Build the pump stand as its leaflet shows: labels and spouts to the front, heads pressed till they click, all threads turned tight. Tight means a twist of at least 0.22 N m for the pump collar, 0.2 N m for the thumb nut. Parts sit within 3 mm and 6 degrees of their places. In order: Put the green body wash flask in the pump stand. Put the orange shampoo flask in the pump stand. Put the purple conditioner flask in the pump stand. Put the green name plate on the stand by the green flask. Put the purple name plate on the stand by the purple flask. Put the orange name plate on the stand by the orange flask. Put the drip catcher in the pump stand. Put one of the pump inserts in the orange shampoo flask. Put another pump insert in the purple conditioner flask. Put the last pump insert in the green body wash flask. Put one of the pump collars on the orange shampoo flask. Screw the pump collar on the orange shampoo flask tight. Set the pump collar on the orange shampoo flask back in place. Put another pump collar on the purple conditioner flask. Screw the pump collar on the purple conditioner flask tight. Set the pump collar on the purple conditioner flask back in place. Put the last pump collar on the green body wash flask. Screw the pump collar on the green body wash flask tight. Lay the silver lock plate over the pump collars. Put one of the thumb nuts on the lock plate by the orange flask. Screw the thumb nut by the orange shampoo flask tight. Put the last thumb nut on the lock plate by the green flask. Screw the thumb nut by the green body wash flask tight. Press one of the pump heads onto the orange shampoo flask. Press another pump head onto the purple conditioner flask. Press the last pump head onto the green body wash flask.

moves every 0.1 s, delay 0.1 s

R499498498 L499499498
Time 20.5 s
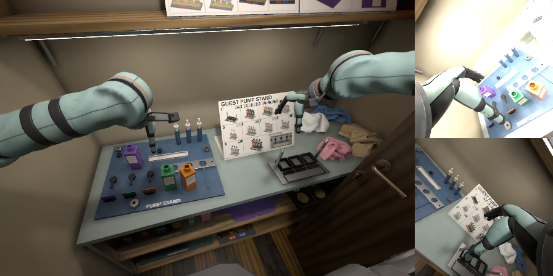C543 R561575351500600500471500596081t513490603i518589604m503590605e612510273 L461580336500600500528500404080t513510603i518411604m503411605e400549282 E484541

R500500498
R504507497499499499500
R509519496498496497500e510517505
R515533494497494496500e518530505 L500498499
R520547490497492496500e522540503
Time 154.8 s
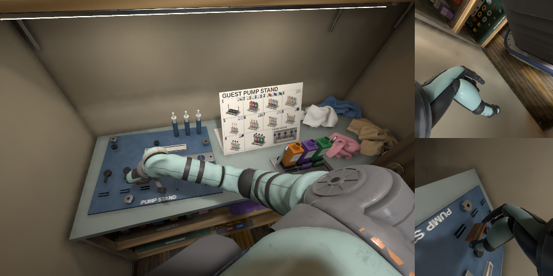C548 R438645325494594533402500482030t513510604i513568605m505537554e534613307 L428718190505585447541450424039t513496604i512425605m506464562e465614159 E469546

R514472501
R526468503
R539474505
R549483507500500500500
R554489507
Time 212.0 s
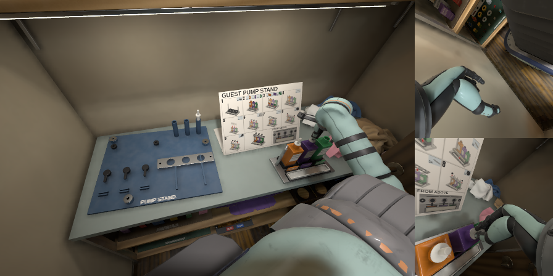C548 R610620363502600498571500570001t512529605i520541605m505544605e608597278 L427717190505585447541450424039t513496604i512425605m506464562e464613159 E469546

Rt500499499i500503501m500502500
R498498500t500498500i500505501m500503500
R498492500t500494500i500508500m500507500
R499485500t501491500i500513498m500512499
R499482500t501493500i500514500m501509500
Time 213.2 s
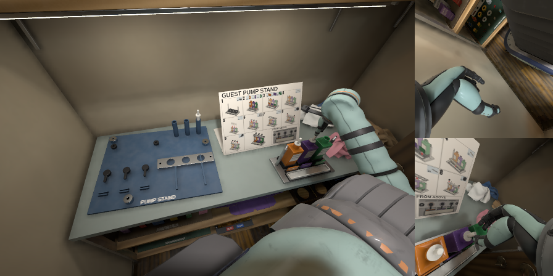C548 R610613363502600498571500570022t512522604i519557605m505557605e609594280 L427717190505585447541450424039t513496604i512425605m506464562e464613159 E469546

Rt539528487i503539494m500533503
Rt538543473i502555479m499557491
Rt517549464i501543478m498552483
Rt497540468i499520486m498536479
Rt488524482i500507494
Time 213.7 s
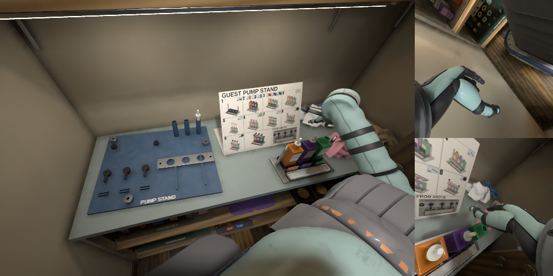C548 R610613363502600498571500570032t560571574i523614588m504617597e609594280 L427717190505585447541450424039t513496604i512425605m506464562e464613159 E469546

Rt492509494i499499501m500506495
Rt497496504i494482514m499483512
Rt495483510i491454523m499442516
Rt487471510i494435516m501417488
Rt477464502i498443505m502434463
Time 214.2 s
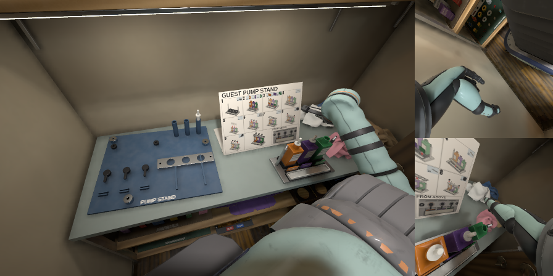C548 R610613363502600498571500570000t546576571i514587605m502586606e609594280 L427717190505585447541450424039t513496604i512425605m506464562e464613159 E469546

Rt475467495m503469463
Rm501493482
Rt492490497i500497499m500498494
Rm500500496
R499493500500499500500t499499499
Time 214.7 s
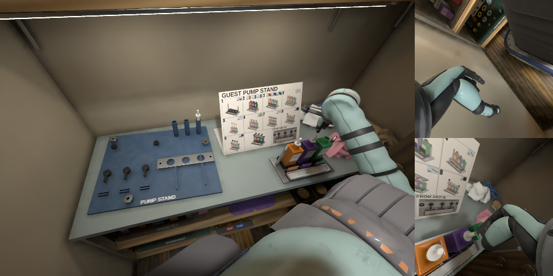C548 R610613363502600498571500570000t520538569i514541605m505536565e609594280 L427717190505585447541450424039t513496604i512425605m506464562e464613159 E469546

R499484500t499499499
R499477500499496499500m500500499
R499474499498491499500t499500499
R499480497497484499500
R499492496497478498500
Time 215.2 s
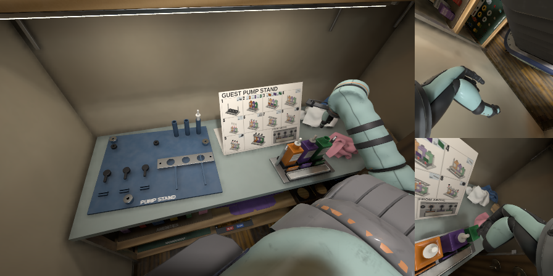C548 R610604362503600496563501577000t519537568i515540604m505537562e612590280 L427717190505585447541450424039t513496604i512425605m506464562e464613158 E469546

R499501496497474497500t499500500
R500505496496471497500
R500507495496470497500
R499508495497471496500
R499508495498471496500e497507491
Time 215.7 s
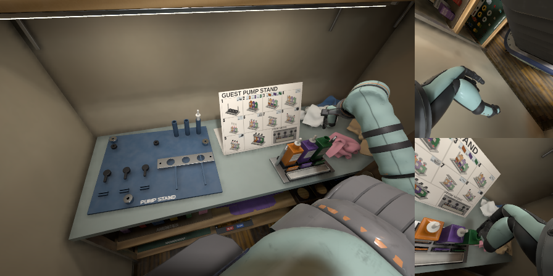C548 R610606360512599493517505599000t518537568i515539604m505537562e612591274 L427717190505585447541450424039t513496604i512425605m506464562e464613159 E469546

R499508495498470496500e497507492
R499508495498470495500e498504493
R500508494498471495500e499503494
R499508494499471495500e499503495
R499508494500470495500e499503496
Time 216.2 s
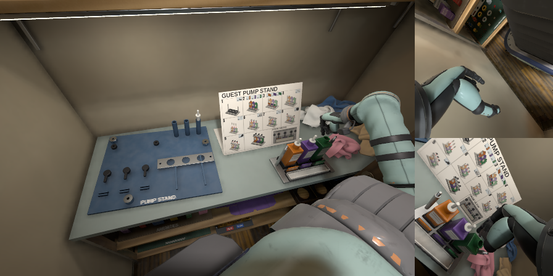C548 R611611357522598500462509592000t518537568i515539604m505537562e611594270 L427717190505585447541450424039t513496604i512425605m506464562e464614159 E469546

R499507495501470495500e498502498
R500507495501470495500e498502499
R500508494501470495500e499501500
R500509494502471495500e500501500
R500508494502471496500e500501501
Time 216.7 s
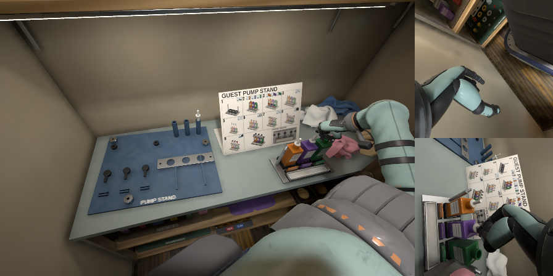C548 R612616354527595516419513558000t518537568i515539604m505537562e610595269 L427717190505585447541450424039t513496604i512425605m506464562e464614159 E469546

R500507494502470496500e500500503
R501508494503470496500e500499503
R501510494504470496500e499500504
R501515494504471497500e497503505
R501523495503473498500e494507506
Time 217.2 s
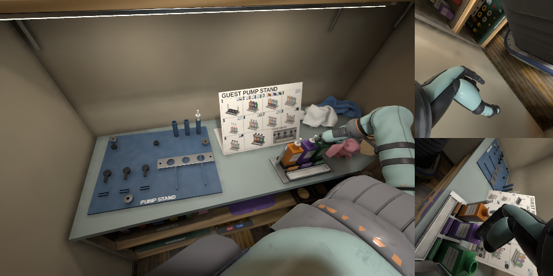C548 R612622351518592536402517506000t518537568i515539604m505537562e610596271 L427717190505585447541450424039t513496604i512425605m506464562e464614159 E469546

R500532496503478498500
R500539497502485499500
R500536499501491499500
R499526500
R498515500
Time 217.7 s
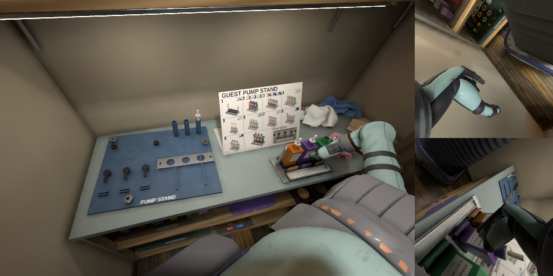C548 R613641350507590544405519476000t518537568i515539604m505537562e603603274 L427717190505585447541450424039t513496604i512425605m506464562e464614159 E469546

R499507499
R499502500
hold
hold
R498503504
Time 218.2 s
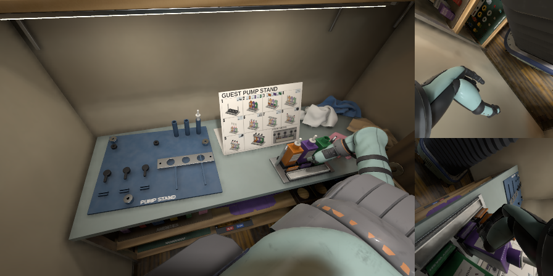C548 R613644350507590544405519477000t518537568i515539604m505537562e602604274 L427717190505585447541450424039t513496604i512425605m506464562e464614159 E469546

R497507507
R496509509
R496510509
R497509506
R498507502e493504505
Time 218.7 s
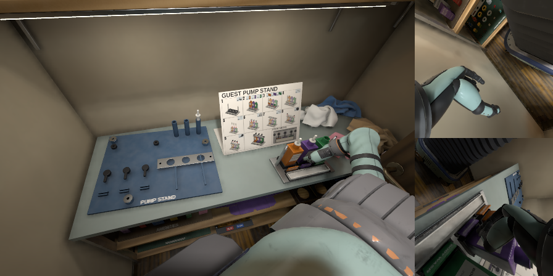C548 R612649354507590543405519477000t518537568i515539604m505537562e600606278 L427717190505585447541450424039t513496604i512425605m506464562e464614159 E469546

R499504501e495504503
R499502500e498502501
R499500499
R500498499
R500498498
